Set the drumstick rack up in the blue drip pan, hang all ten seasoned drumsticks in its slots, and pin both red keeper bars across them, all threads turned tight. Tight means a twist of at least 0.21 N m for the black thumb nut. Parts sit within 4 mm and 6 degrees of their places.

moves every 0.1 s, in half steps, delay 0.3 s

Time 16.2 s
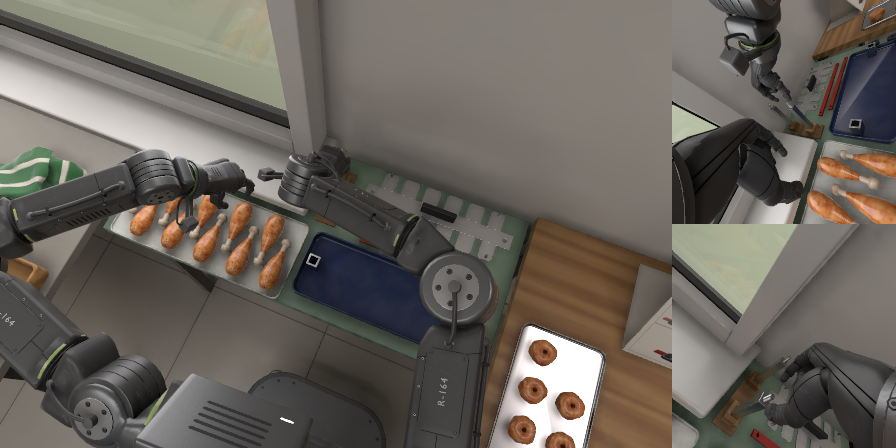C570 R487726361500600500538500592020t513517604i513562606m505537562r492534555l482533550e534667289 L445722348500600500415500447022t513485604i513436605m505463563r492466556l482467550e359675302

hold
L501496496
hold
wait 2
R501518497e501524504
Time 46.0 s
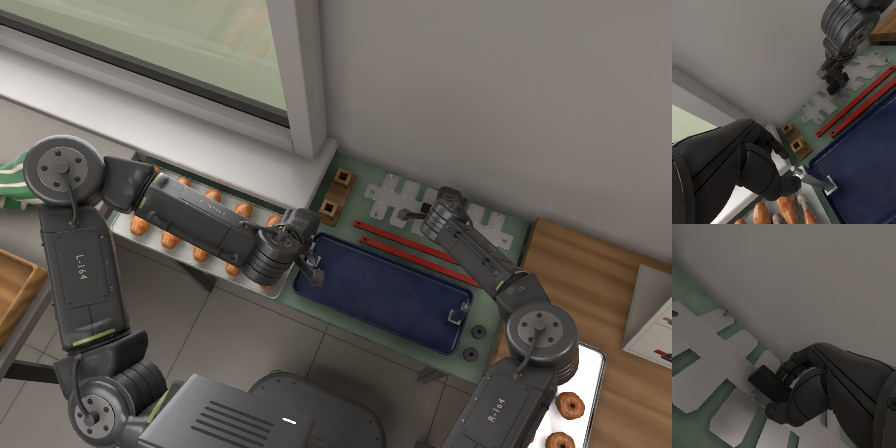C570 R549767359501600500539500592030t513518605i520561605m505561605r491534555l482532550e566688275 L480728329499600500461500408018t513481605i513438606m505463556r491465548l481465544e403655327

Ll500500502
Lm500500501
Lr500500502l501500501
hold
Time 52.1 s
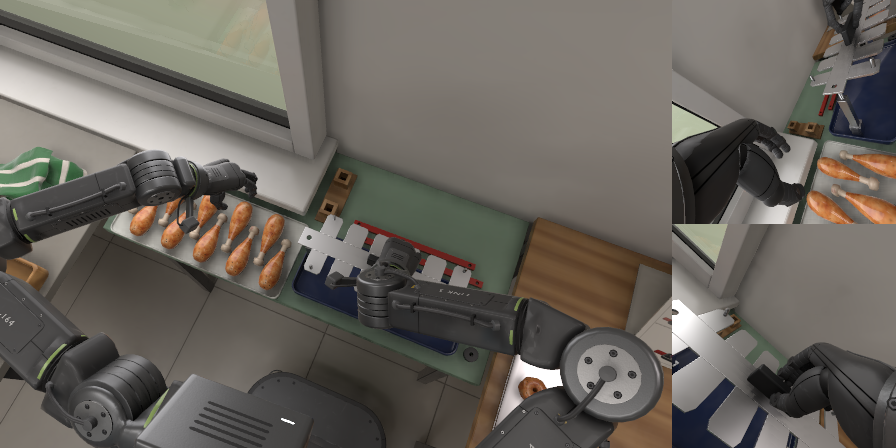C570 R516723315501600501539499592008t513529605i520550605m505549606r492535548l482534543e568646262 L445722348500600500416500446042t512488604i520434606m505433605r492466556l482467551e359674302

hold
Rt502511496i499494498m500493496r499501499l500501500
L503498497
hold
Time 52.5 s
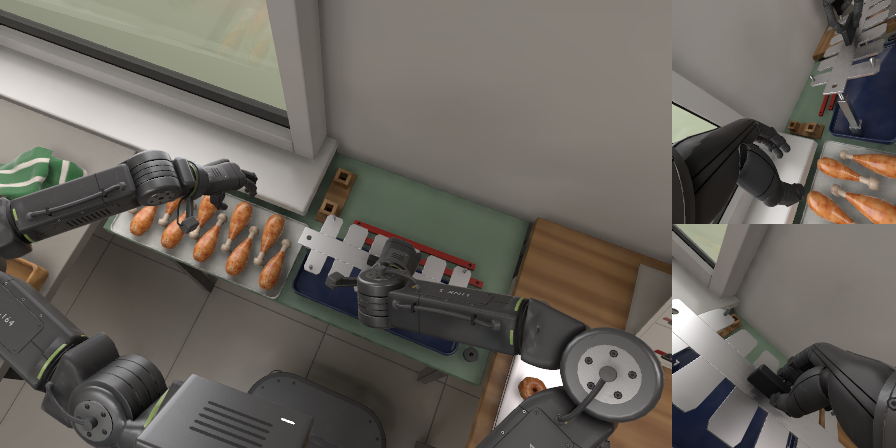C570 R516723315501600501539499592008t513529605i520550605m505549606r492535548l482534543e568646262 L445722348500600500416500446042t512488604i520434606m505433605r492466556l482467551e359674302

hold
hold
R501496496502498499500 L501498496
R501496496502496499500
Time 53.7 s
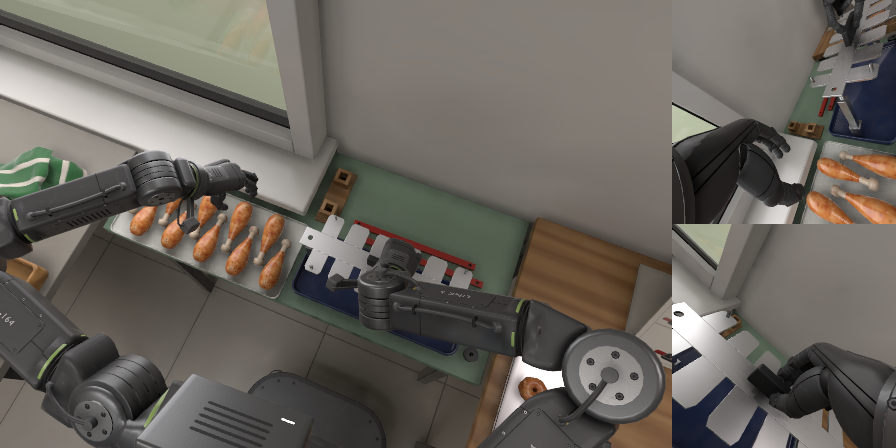C570 R516723314501600501537498593008t513529605i520549605m506549605r491536547l482535543e568646261 L446722348500600500416500446042t512488604i520434606m505433605r492466556l482467551e359674302

hold
R501500497500498500500
R501502497
R503506497501496502500
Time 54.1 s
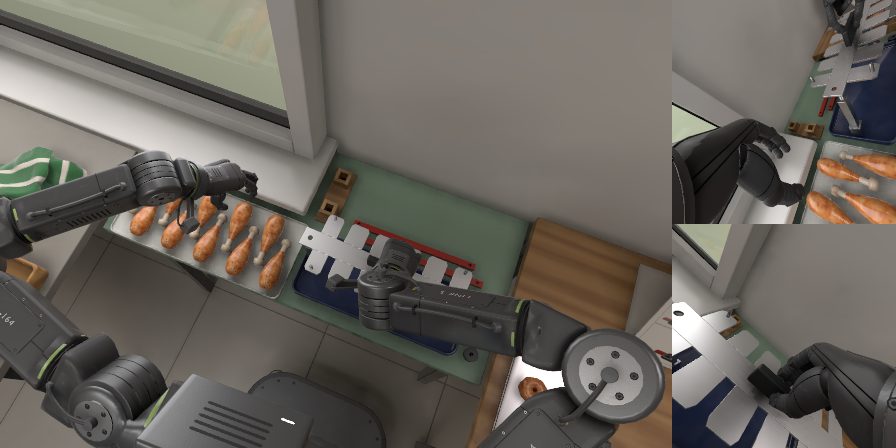C570 R516723314501600501538498593008t513529605i520549605m506549605r491536547l482535543e568646261 L446722348500600500416500446042t512488604i520434606m505433605r492466556l482467551e359674302

R503506497501496504500
R503508497
R501510497501498502500
R501512497
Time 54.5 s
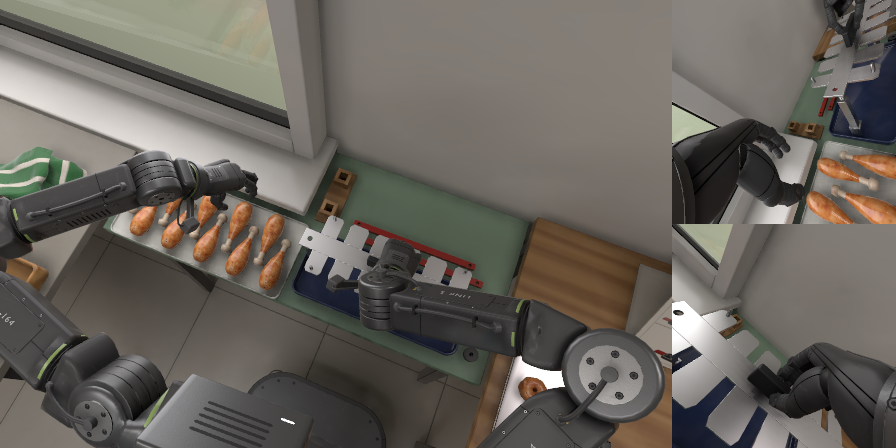C570 R516724314501600501537498593008t513529605i520549605m506549605r491536547l482535543e568646261 L446722348500600500416500446042t512488604i520434606m505433605r492466556l482467551e359674302

R501512497
R501512497
R501512496t499512497m499495498
R501512497
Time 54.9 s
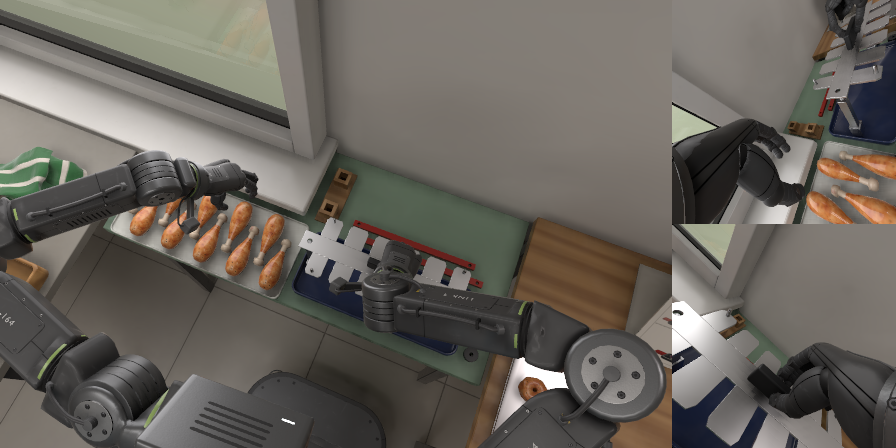C570 R516726314500600502535499594008t513529605i520549605m506549605r491536547l482535543e569648262 L446722348500600500416500446042t512488604i520434606m505433605r492466556l482467551e359674302

R499512498
R499512498
R501510496
R501506496
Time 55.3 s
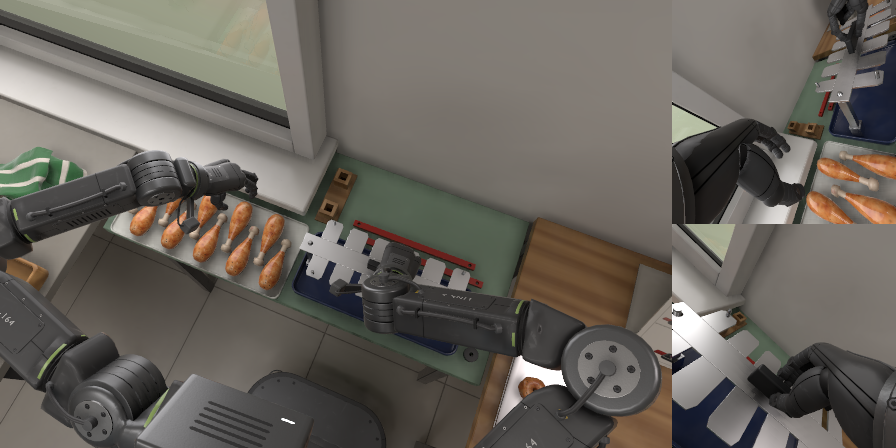C570 R516728314500600502535499594008t513529605i520549605m505549605r491536547l482535543e570650263 L446722348500600500416500446042t512488604i520434606m505433605r492466556l482467551e359674302

hold
hold
hold
hold
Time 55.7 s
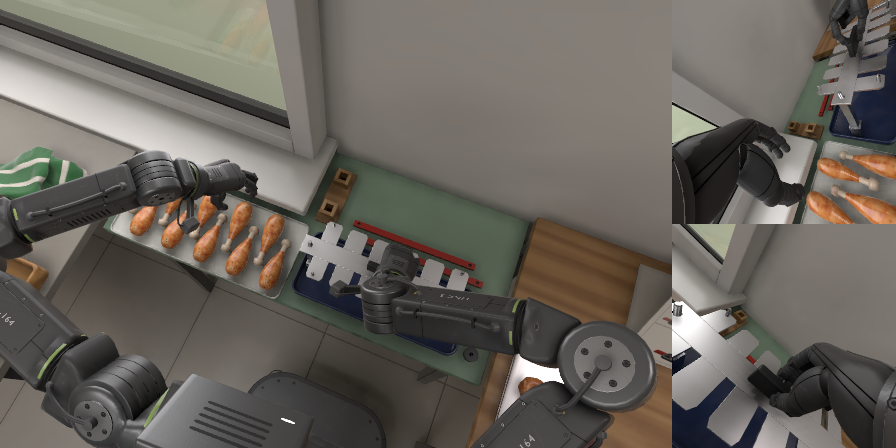C570 R516731314500600502535499594008t513529605i520549605m505549605r491536547l482535543e570651264 L446722348500600500416500446042t512488604i520434606m505433605r492466556l482467551e359674302

R501500497t500507498i500497499m500497499
R501498497t500501500i500499500m500499500
Rt500499500i500501500m500501500
R501496497t500498500i500502500m500502500
Rt500498500i500502500m500502500
R501490497t500497500i500503500m500503500
R508466497500496500500t500493500i500507500m500507500r500500501l500499502e504476480
R520442495500492500500t500489499i500512500m500512500r500498505l500498504e517464456
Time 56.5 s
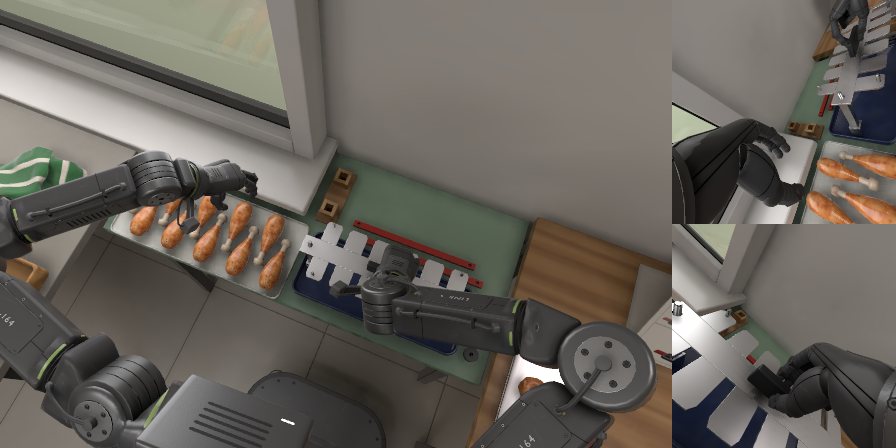C570 R516730314500600502535499594012t513527605i520551605m505551606r491536547l482535543e570651264 L446722348500600500416500446042t512488604i520434606m505433605r492466556l482467551e359674302

R554442492500482500500t500488499i500513500m500513500r500499503l500499503e547474421
R590458486500472500500i500508500r500499505e574498388
R617478477499464498500r500499504l501500501e591534365
R627488469499464498500l501500501e596570353
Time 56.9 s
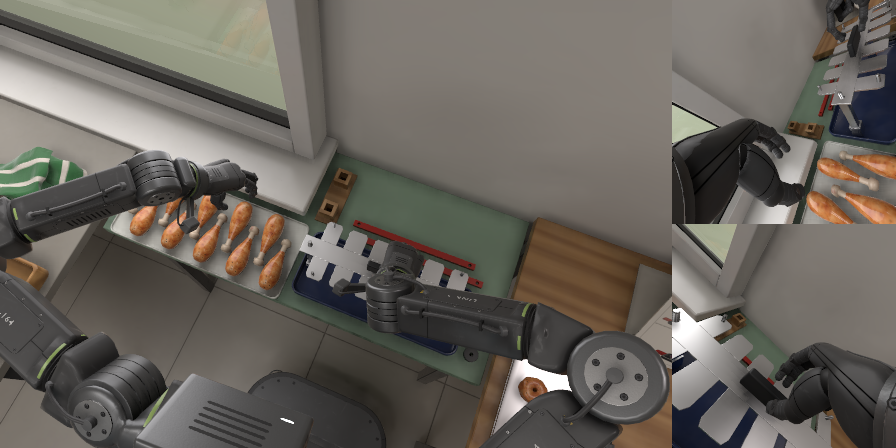C570 R518725314500600501533499595030t513518605i520561606m505560606r491535550l481533546e570648261 L445722348500600500416500446042t512488604i520434606m505433605r492466556l482467551e359674302

R627494458499470498500l501500501e584590351
R625498451499476498500r500500501l500500501e567598350
R622500443499480498500l500500501
R619502440499482498500l500500501
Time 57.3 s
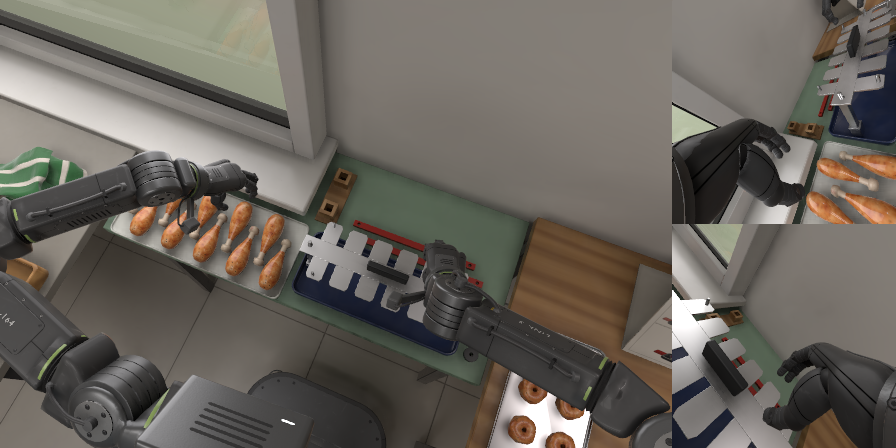C570 R536721311500600501514499599042t513512604i520566606m505567606r491534554l482533547e584651240 L446722348500600500416500446042t512488604i520434606m505433605r492466556l482467551e359674302

R614516438499484498500r500500501l500500501
R602534440499486498500l500500501
R569568449499490498500
R533598461l501500501
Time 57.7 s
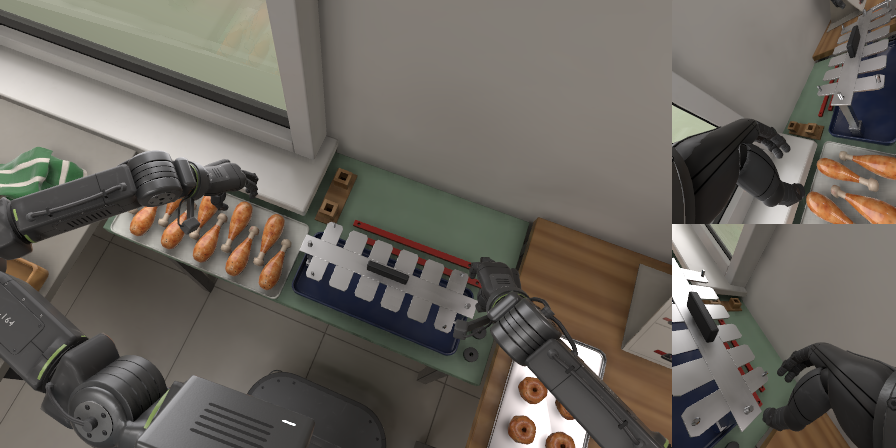C570 R557721302500600501502499600042t513512604i520566606m505567606r491534555l482533548e593667215 L446722347500600500416500446042t512488604i520434606m505433605r492466556l482467551e359674302

R502618468
R484622465e499534492 Le501500504
R472618455e498532488
R466612444e495530485
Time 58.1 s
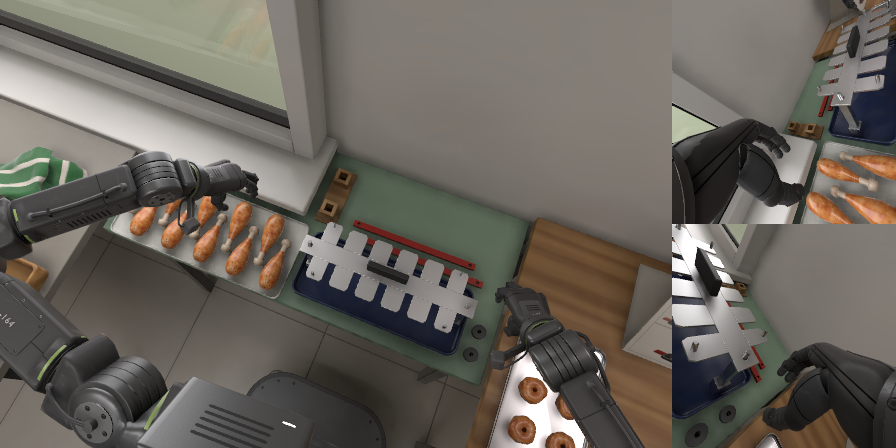C570 R568733294500600501497499600042t513512604i520566606m505567606r491534556l482533549e593677200 L446722347500600500416500446042t512488604i520434606m505433605r492466556l482467551e359673302

R467598441e495524485
R469580447e496520489
R479552463
hold
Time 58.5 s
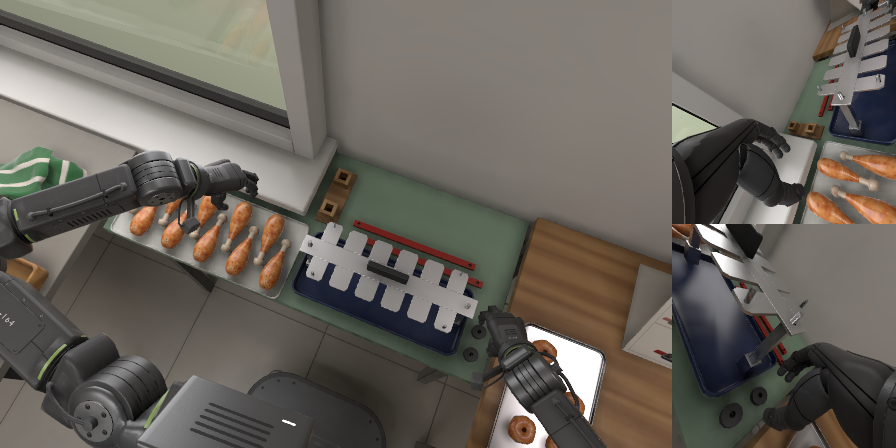C570 R565750288501600501497499600042t513512604i520566606m505567606r491534556l482533550e593682198 L446722348500600500416500446042t512488604i520434606m505433605r492466556l482467551e359674302

hold
hold
hold
hold
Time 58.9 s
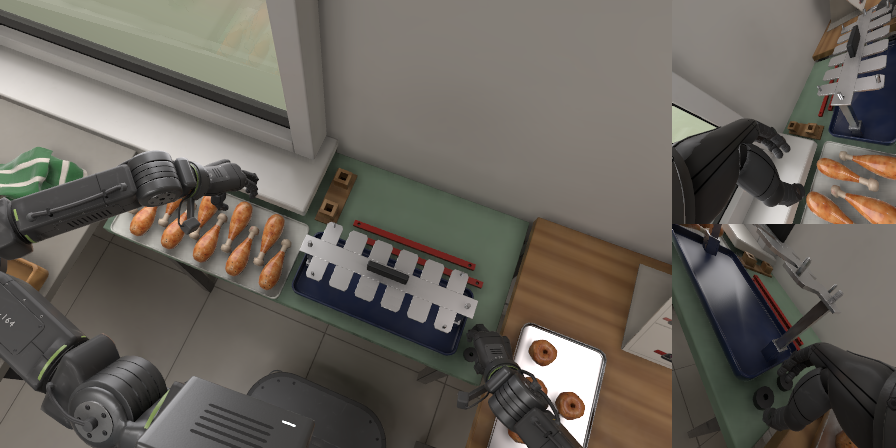C570 R561761281501600501497499600042t513512604i520566606m505567606r491534556l482533550e592685197 L446722348500600500416500446042t512488604i520434606m505433605r492466556l482467551e359674302

hold
hold
hold
R500500500
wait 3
R497520499
R498540501499498503500
R498550501
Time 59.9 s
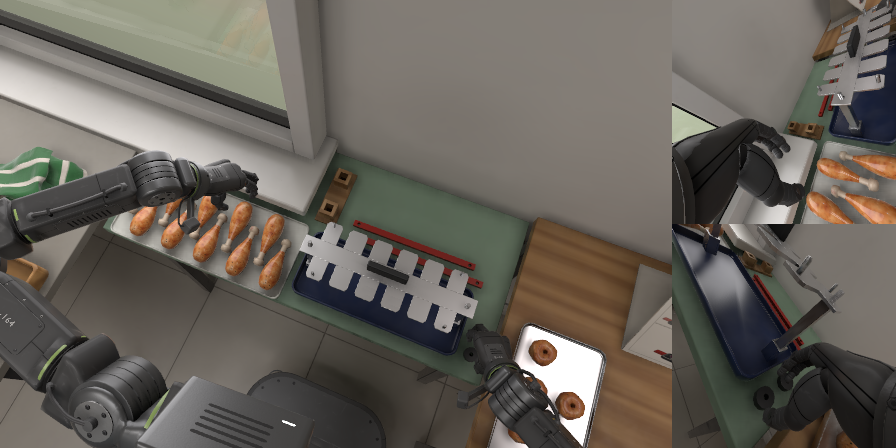C570 R561761281501600501497499600042t513512604i520566606m505567606r491534556l482533550e592685197 L446722348500600500416500446042t512488604i520434606m505433605r492466556l482467551e359674302

R500544500
R497528499
hold
hold
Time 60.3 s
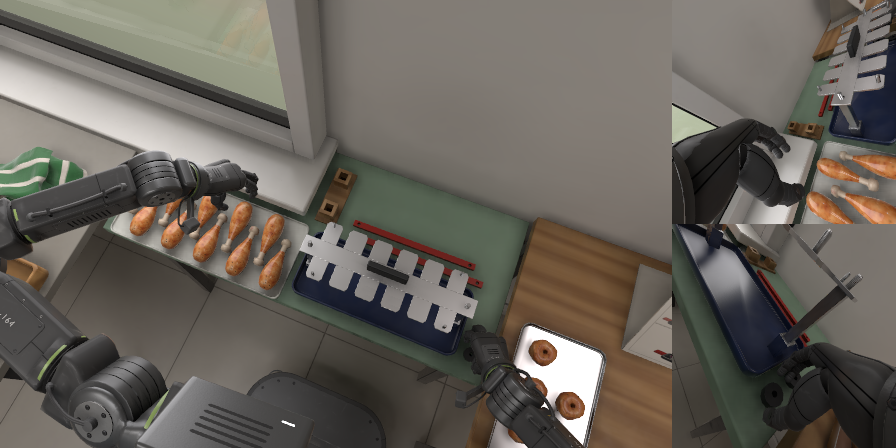C570 R561767281500600500496500600042t513512604i520566606m505567606r491534556l482533550e593686200 L446722348500600500416500446042t512488604i520434606m505433605r492466556l482467551e359674302

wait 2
Rt500505500i500495500m500494500
hold
Rt500505500i500494500m500494500
Rt500504500i500494500m500494500
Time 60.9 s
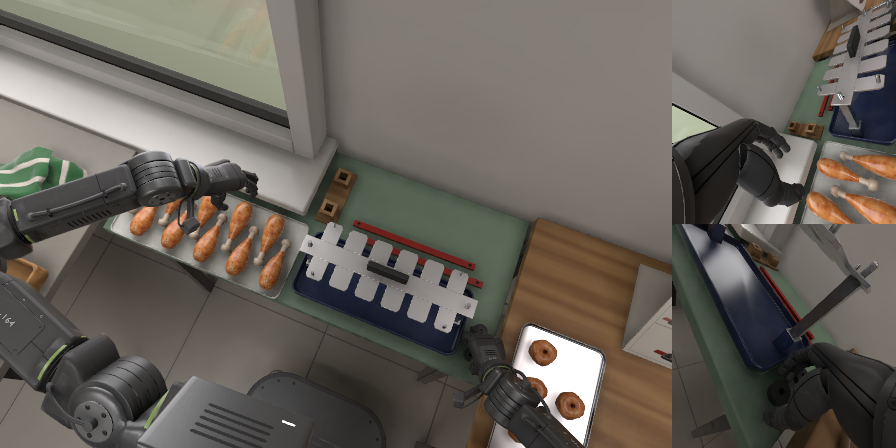C570 R560770281500600500496500600042t513512604i520566606m505567606r491534556l482533550e593687202 L446722348500600500416500446042t512488604i520434606m505433605r492466556l482467551e359674302

Rt500504500i500494500m500494500
Rt500504500i500494500m500494500
Rt500504500i500494500m500494500
Rt500499500i500493500m500499499
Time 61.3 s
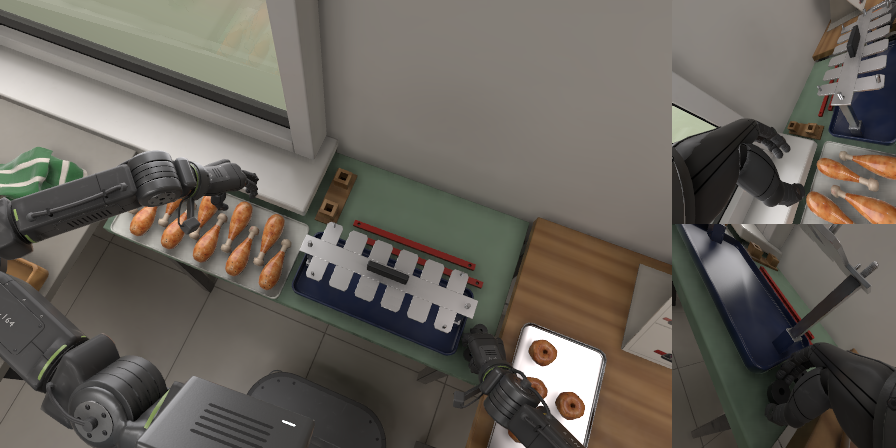C570 R560770281500600500496500600030t513517604i520559606m505560606r491534556l482533550e593687202 L446722348500600500416500446042t512488604i520434606m505433605r492466556l482467551e359674302

Rt500504499i499497499m500497498
Rt501512497i499497498m500495497r500500498l500500499
Rt501517496i499496498m500494498l500500498
Rt501513498i499496499m500495499r500500497
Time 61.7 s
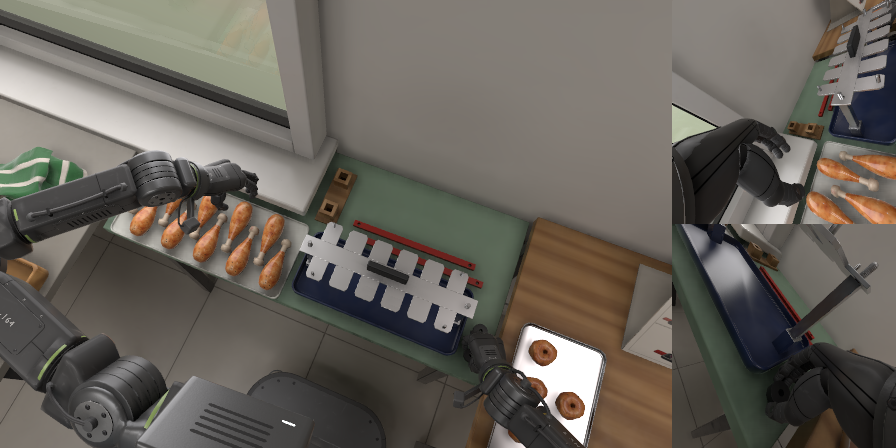C570 R560770281500600500496500600024t513518605i521553606m505555606r491534556l482533550e593687202 L446722348500600500416500446042t512488604i520434606m505433605r492466556l482467551e359674302

Ri499495499l501500498
Rm499494498r500500498l501501498
Rt500511497i499494498r500500498
Rm500493497r500500498l500500498
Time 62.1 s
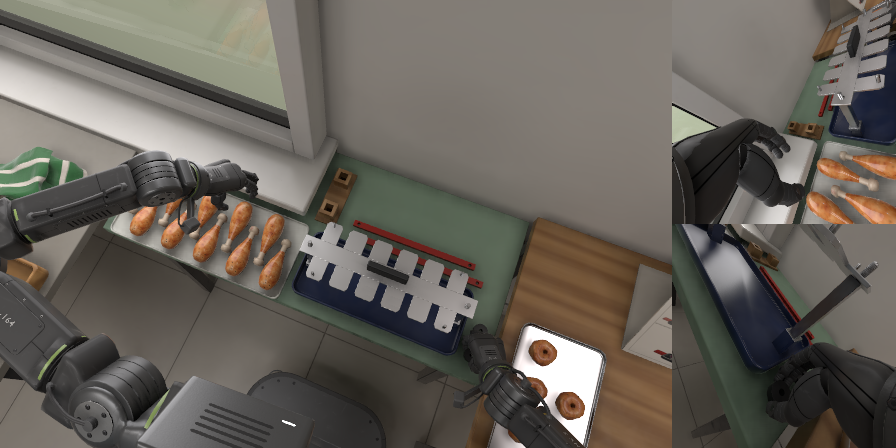C570 R560770281500600500496500600022t513520604i520554605m506555605r491534554l482533548e593687202 L446722348500600500416500446042t512488604i520434606m505433605r492466556l482467551e359674302

Rt500512497r500500498l500500498
Rr500500498
R502494499t501513497r500501498l500501498
R503464503r500501498
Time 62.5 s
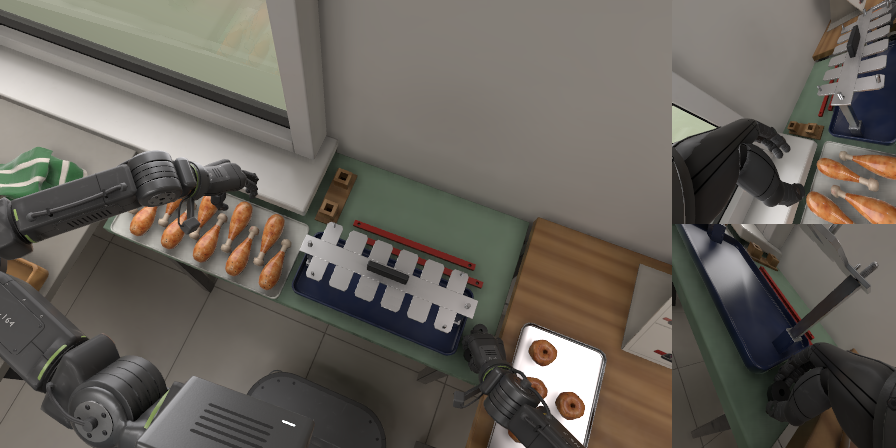C570 R560770281500600500496500600022t513520604i520554605m505555605r491534551l482534546e593687202 L446722348500600500416500446042t512488604i520434606m505433605r492466556l482467551e359674302

R505428509t501514497r500501498
R513398525m499493498
R522386541t501515496i499494498r500501499
R531378555500502500500i499493498
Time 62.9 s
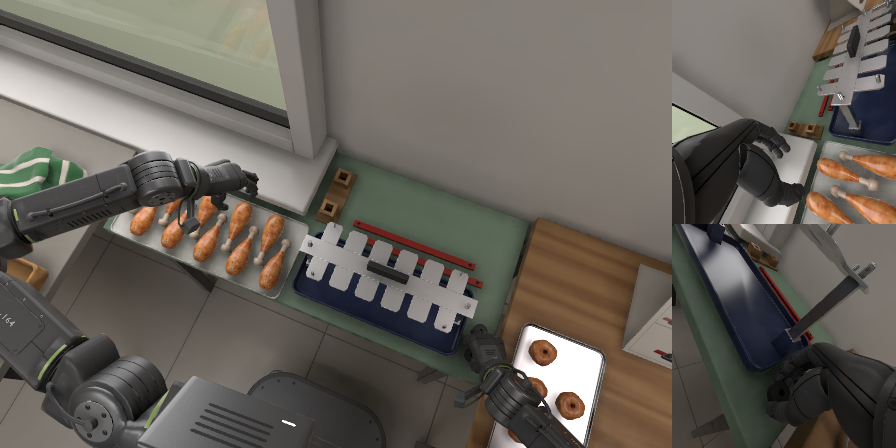C570 R561769282500600500496500600022t513520604i520553605m506555605r492534549l482535543e593686201 L446722348500600500416500446042t512488604i520434606m505433605r492466556l482467551e359674302

R534376556500504500500t501515496m500492497r500501499
R528368545500506500500
R518366534500508500500
R490374533502510499500
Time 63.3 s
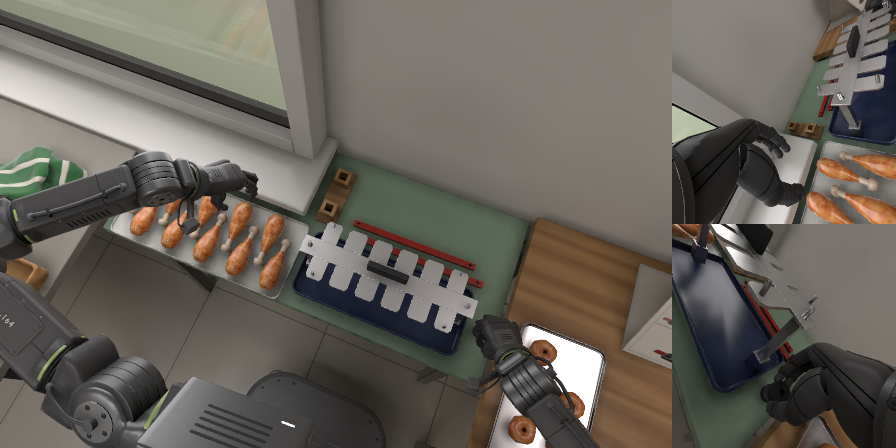C570 R564751287500600500496500600022t513520604i520554605m505555606r492535547l482535543e593683198 L446722347500600500416500446042t512488604i520434606m505433605r492466556l482467551e359674302

R459392540502512499500e507462557
R420428551502512499500e508452590
R393462558499512498500
R377486559499512498500
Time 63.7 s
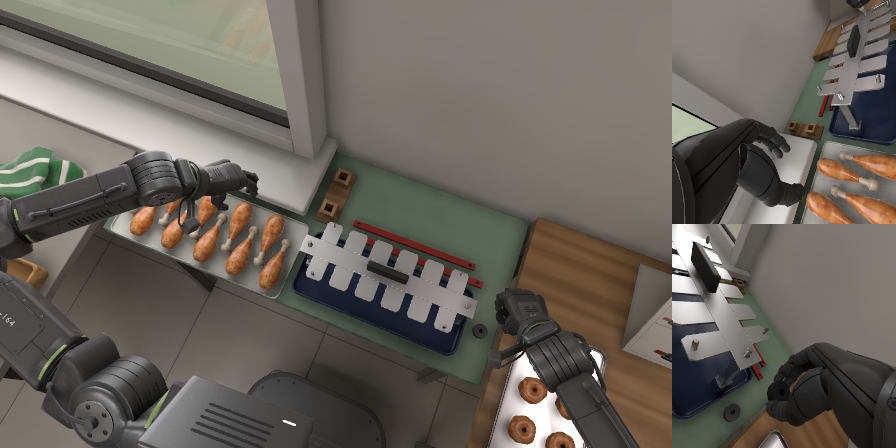C570 R568732294500600500500500600021t513520604i520554605m505555606r492536547l482535543e593679201 L446722348500600500416500446042t512488604i520434606m505433605r492466556l482467551e359674302

R370496557500512500500
R367498556502510499500
R366498552503508501500e453466653
R364500549e437466650
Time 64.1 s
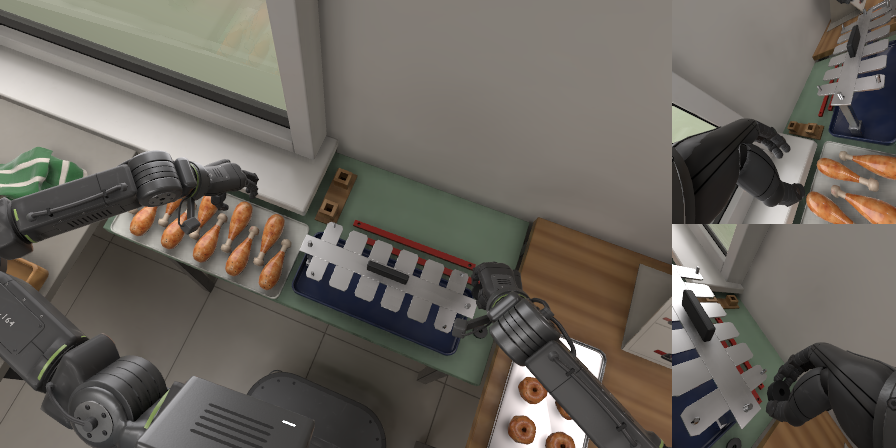C570 R555720303501600500507500600021t513520604i520554605m505555606r492536547l482535543e594671219 L446722348500600500416500446042t512488604i520434606m505433605r492466556l482467551e359674302

R364500547503504501500e422454643
R361502544e404442634
R362502541e392438622
R363502538e377438610
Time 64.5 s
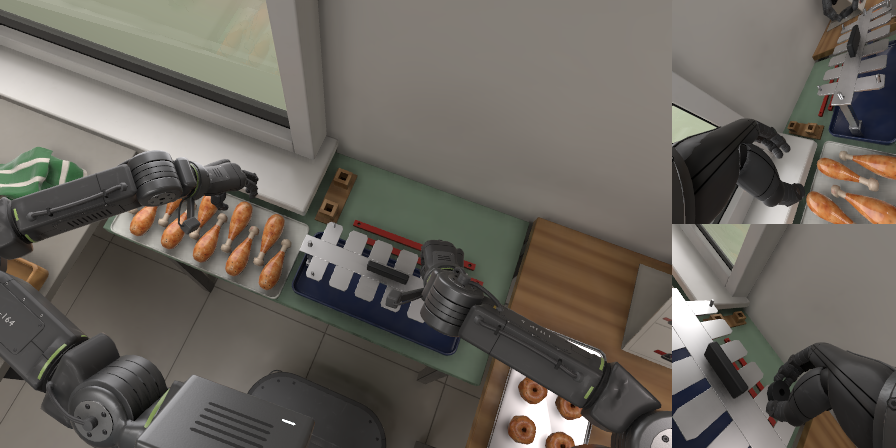C570 R530720313501600500513500599021t513520604i520554605m505555606r492536547l482535543e587666244 L446722348500600500416500446042t512488604i520434606m505433605r492466556l482467551e359674302

R366504540e375456598
R373510537e381478585
R381520534
R396528529
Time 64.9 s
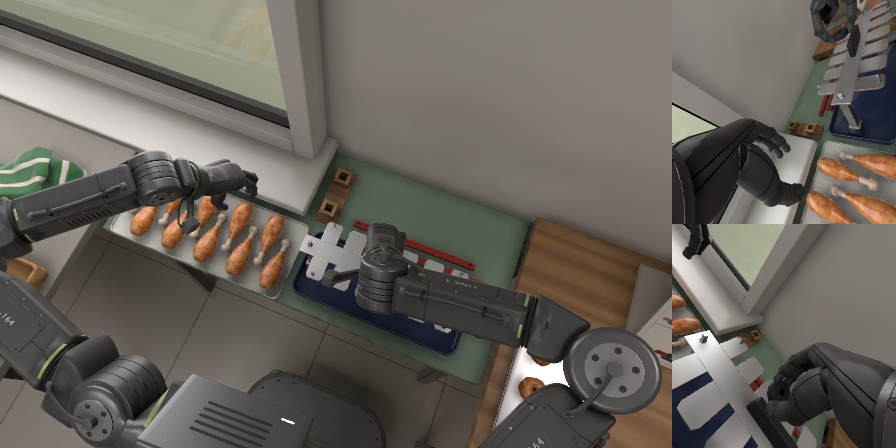C570 R507721321501600500514500599021t513520604i520554605m505555606r492536547l482535543e570656266 L446722348500600500416500446042t512488604i520434606m505433605r492466556l482467551e359674302

R414532525
R444524515
hold
hold
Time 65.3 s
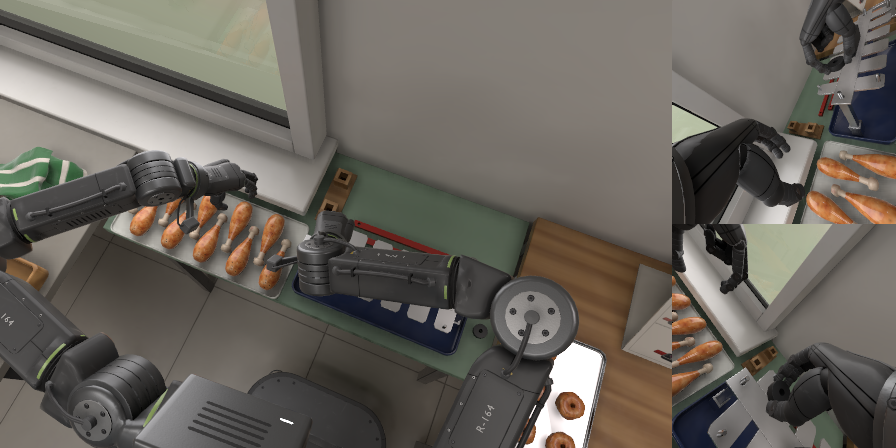C570 R486724327501600500514500599021t513520604i520554605m505555606r492536547l482535543e551654279 L445722348500600500416500446042t512488604i520434606m505433605r492466556l482467551e359674302

hold
hold
hold
hold
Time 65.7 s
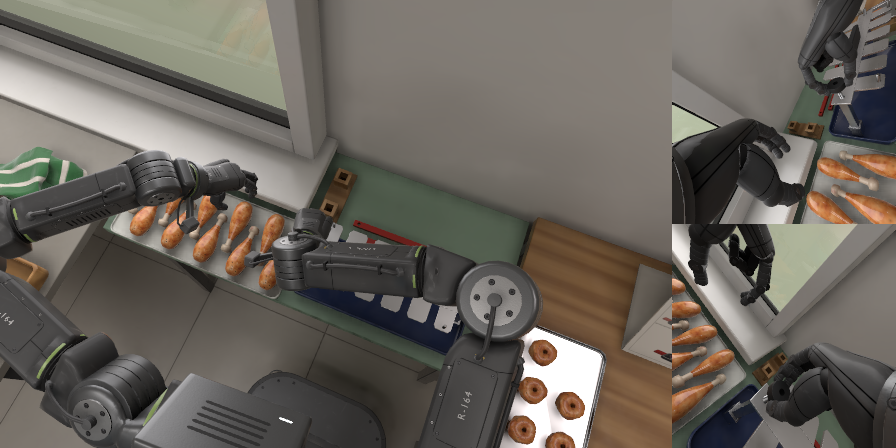C570 R479727330501600501514499599021t513520604i520554605m505555606r492536547l482535543e544657284 L445722348500600500416500446042t512488604i520434606m505433605r492466556l482467551e359674302

hold
hold
R503498497
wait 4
R501502497
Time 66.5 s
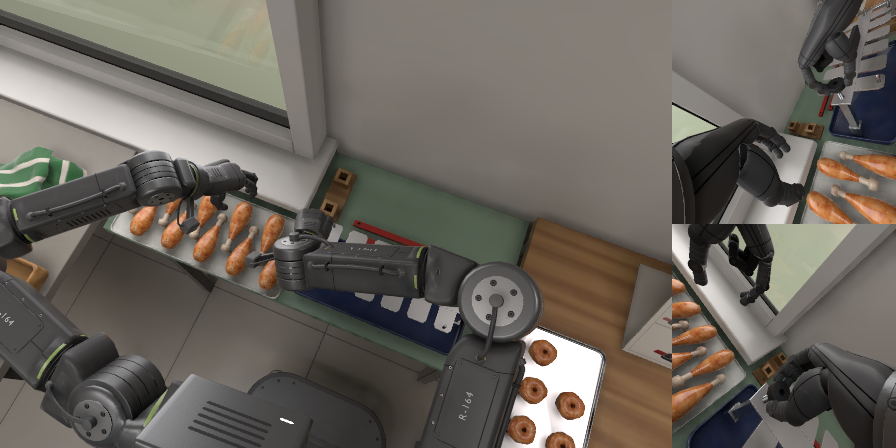C570 R479727330501600501514499599021t513520604i520554605m505555606r492536547l482535543e544657283 L446722348500600500416500446042t512488604i520434606m505433605r492466556l482467551e359674302

R504508499
R504512499
R501514497
R501512497
R501512497
R501514497
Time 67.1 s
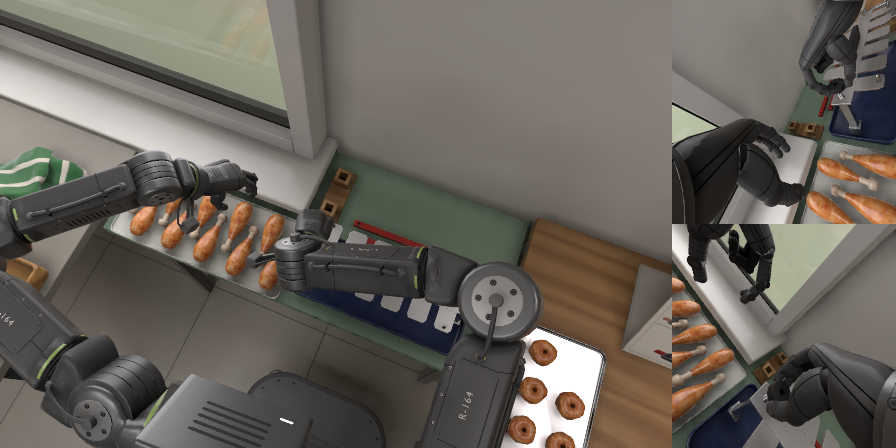C570 R480728330501600501514499599021t513520604i520554605m505555606r492536547l482535543e544658284 L446722348500600500416500446042t512488604i520434606m505433605r492466556l482467551e359674302

R501512497
hold
Rt499515496
hold
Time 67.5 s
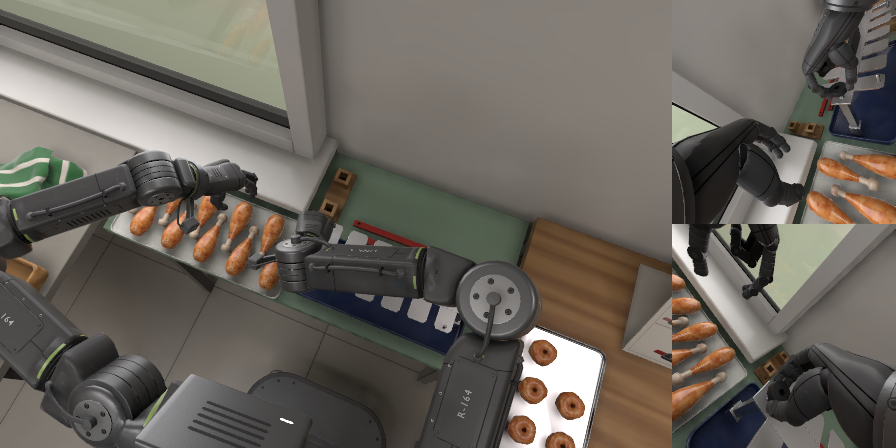C570 R480730330501600501514499599021t513520604i520554605m505555606r492536547l482535543e544659284 L445722348500600500416500446042t512488604i520434606m505433605r492466556l482467551e359674302

hold
Rt500508498i499496499m500496498
Rt500501500i500499500m500499500
Rt500499500i500501500m500501500
